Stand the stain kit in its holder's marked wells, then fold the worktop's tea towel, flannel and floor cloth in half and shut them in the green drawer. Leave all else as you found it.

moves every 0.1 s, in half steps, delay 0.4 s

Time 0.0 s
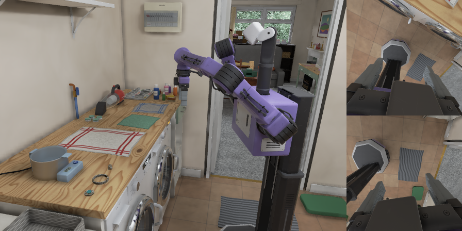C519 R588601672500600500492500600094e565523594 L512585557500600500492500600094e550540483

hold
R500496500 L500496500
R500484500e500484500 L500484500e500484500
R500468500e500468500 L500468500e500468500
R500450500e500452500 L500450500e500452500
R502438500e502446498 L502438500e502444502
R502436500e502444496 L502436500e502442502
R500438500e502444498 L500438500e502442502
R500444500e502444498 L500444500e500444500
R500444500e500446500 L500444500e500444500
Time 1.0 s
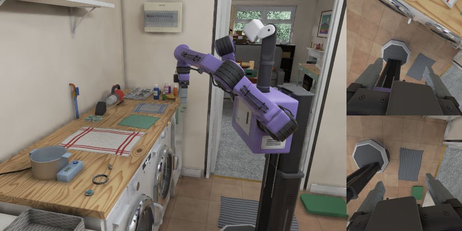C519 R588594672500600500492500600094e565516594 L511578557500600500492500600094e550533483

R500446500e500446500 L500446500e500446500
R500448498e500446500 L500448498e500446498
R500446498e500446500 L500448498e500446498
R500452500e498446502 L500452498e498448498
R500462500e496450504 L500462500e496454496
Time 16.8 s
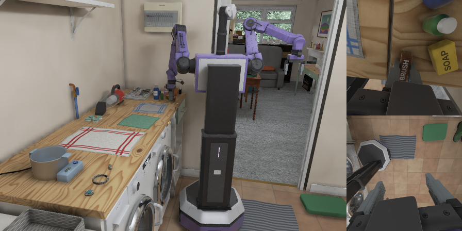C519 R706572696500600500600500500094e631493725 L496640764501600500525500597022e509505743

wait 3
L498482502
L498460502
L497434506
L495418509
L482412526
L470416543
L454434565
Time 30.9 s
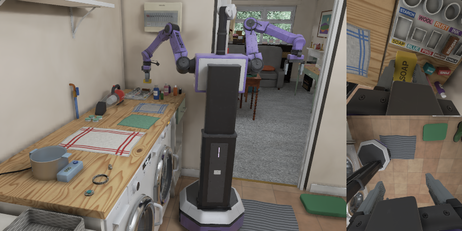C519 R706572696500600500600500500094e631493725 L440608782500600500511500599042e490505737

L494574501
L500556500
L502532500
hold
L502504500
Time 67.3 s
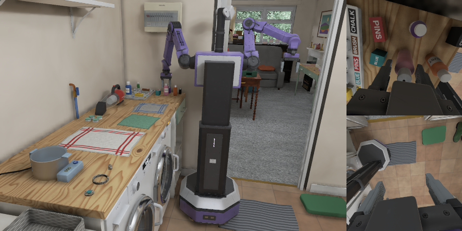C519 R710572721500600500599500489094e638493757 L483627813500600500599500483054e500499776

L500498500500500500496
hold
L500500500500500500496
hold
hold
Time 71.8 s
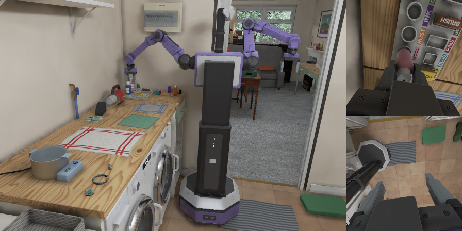C519 R710572721500600500599500489094e638493757 L408616801500600500599500483040e473515773

L502510498
L500512498
L500512500
L500512500
L502512500
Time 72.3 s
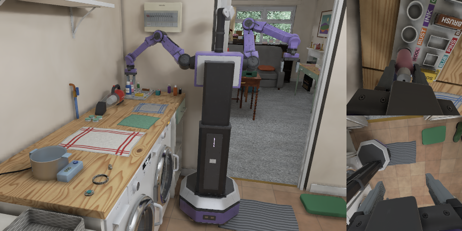C519 R710572721500600500599500489094e638493757 L408618800500600500599500483040e472516773

L502512500
L502512500
L500510500
L500510500
L500510500
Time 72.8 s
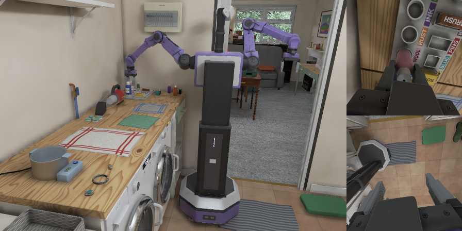C519 R710572721500600500599500489094e638493757 L408621800500600500599500483040e471518774

L500508500
L500506500
hold
hold
hold
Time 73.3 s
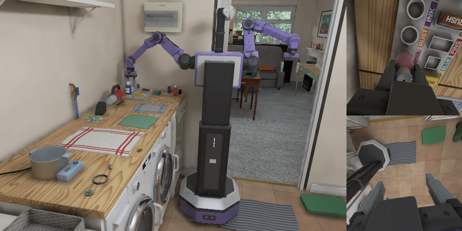C519 R710572721500600500599500489094e638493757 L408623801500600500599500483040e470519774

L500504500500500500518
hold
hold
hold
hold
hold
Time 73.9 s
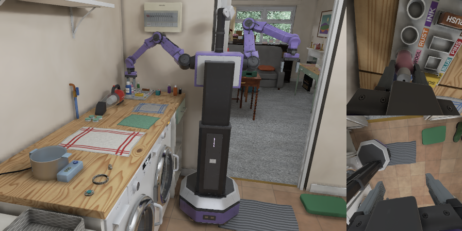C519 R710573721500600500599500489094e638493757 L408624800500600500599500483058e470519774

L500480498
L500458500
L502430500
L508416501
L533414505
L559426508
L588454511e573442503
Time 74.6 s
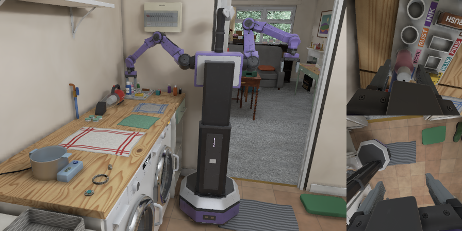C519 R710572721500600500599500489094e638493757 L408618800500600500599500483058e472516773

L606480514e577448508
L616498517
L618506516
L618508516
L618508516
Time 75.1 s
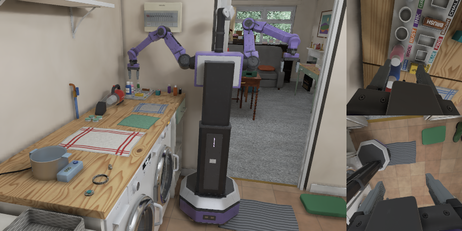C519 R710572721500600500599500489094e638493757 L420605802500600500599501483058e484505772

L618508516
L620508514
L620508516e576480499
L618506516e576484497
L618506516e574486495
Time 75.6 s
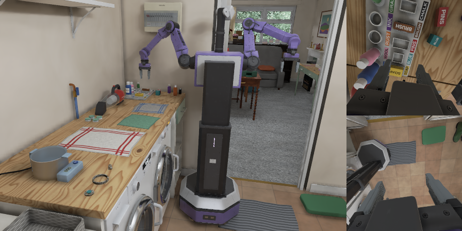C519 R710572721500600500599500489094e638493757 L445606806499600500599501483058e500497773

L618508516e571490491
L618508514e569492489
L618512514e567496489
L616518513e563498490
L614526511e556502495
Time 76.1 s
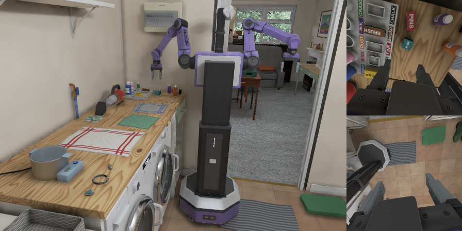C519 R710572721500600500599500489094e638493757 L467608809499600500599501483058e516493772

L603532508e544506500
L589534505e533506505
L569530503e523506506
L551522503500502498500e515506505
L530514501e506504503
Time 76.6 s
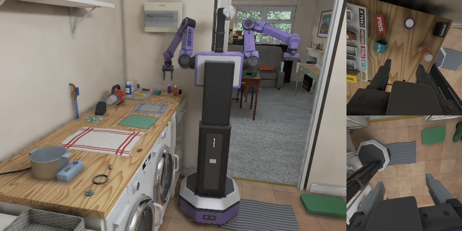C519 R710573721500600500599500489094e638493757 L492611811499600500599501483058e530493770

Le502502502
hold
hold
hold
L498510500
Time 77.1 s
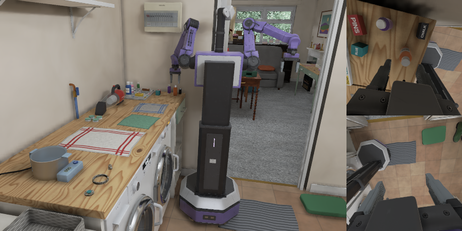C519 R710573721500600500599500489094e638493757 L504617811499600500598500483058e534494771

L498520500
L498536500
L498548500
L498556500
L500556500502498498500
L500546500
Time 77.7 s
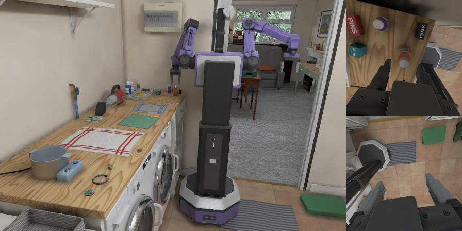C519 R710573721500600500599500489094e638493757 L504619811500600500598500482058e532495773

L500532500
hold
L500506500
hold
hold
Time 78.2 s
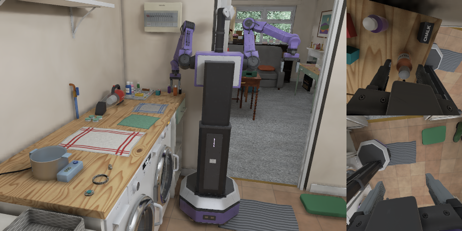C519 R710572721500600500599500489094e638493757 L504629811501600500599499483058e525499782

hold
L500500500500500500496
hold
hold
L500500500500500500496
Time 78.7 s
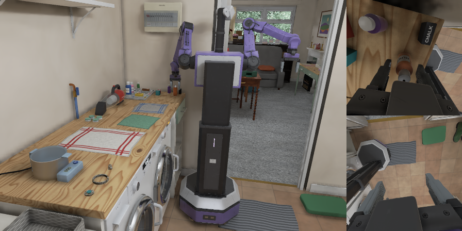C519 R710573721500600500599500489094e638493757 L504631811501600500599499483058e525500782

hold
L500500500500500500496
hold
L500500500500500500496
hold
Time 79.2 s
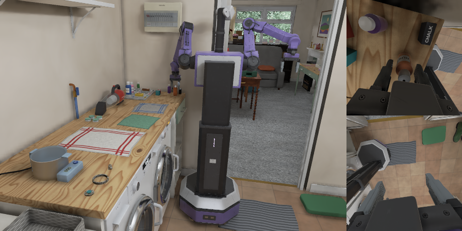C519 R710572721500600500599500489094e638493757 L504631811501600500599499483050e525500782

L500500500500500500496
hold
L500500498500500500496
hold
L500500500500500500496
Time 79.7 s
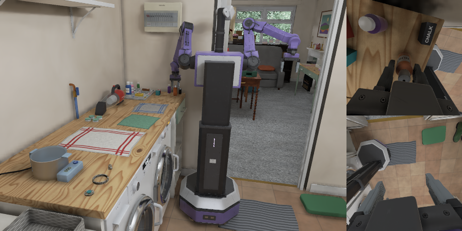C519 R710572721500600500599500489094e638493757 L504631811501600500599499483038e525500782

L500500500
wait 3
L498480500
L496458500
L492432501e541472450
L484416500e542470440
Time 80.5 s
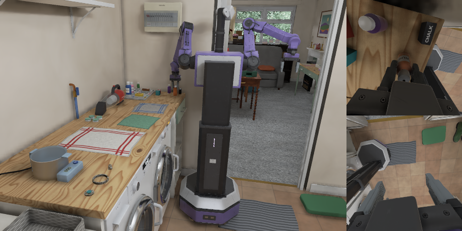C519 R710572721500600500599500489094e638493757 L504631811501600500599499483034e525500782

L460416502
L432428503
L406452505
L388476505
L380490504
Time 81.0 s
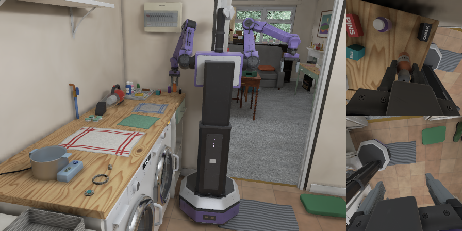C519 R710573721500600500599500489094e638493757 L501618812501600501599499483034e531495773

L378496504498500502500
L380496504e434518529
L380496504e434520527
L380496504e432522523
L378496504e430524519
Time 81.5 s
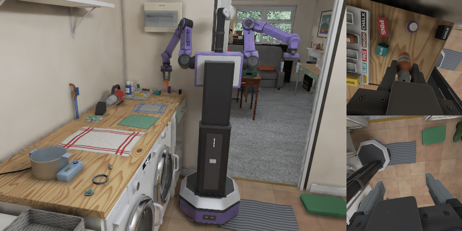C519 R710572721500600500599500489094e638493757 L477611813502600500599498483034e519494773

L378498502
L378496502
L380496504
L380496504
L382496504
